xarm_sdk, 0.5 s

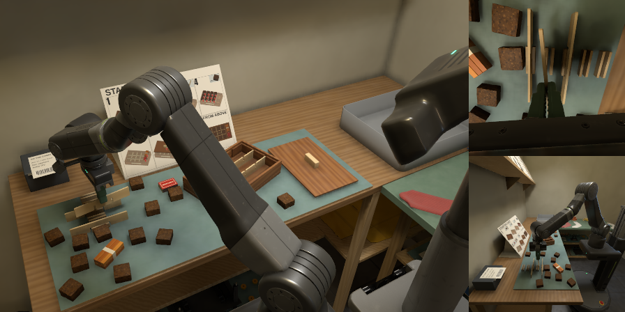R 620 254 930, 0 0 -100, 99 15 0, 3. Base. Camera -312 363 1741, 69 -40 -60, -48 -88 2
arm.set_servo_cartesian([620.3, 253.6, 930.2, -179.9, -0.1, 98.4])
arm.set_gripper_position(23)
base.move(0.0, 0.0, 0.0)

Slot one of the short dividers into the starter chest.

arm.set_servo_cartesian([613.7, 167.1, 948.7, -179.7, 0.1, 120.1])
arm.set_gripper_position(0)
